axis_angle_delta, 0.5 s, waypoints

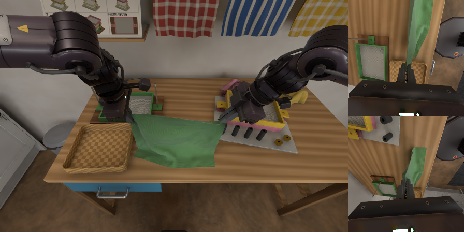R 471 -166 222, 17 42 -89, -98 0 -19, 2. L 472 145 223, 19 -8 -98, -98 1 -19, 2. Base. Head 0 47. Camera 135 -1 596, 68 0 -73, 0 -100 0

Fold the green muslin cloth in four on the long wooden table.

right position: 4.0 0.1 -3.5; rotation: -0.57 0.02 -0.82 0.2; gripper: 0.0
left position: 4.0 0.0 -3.5; rotation: -0.11 0.99 0.02 2.7; gripper: 0.0
base: 0.0 0.0 0.0
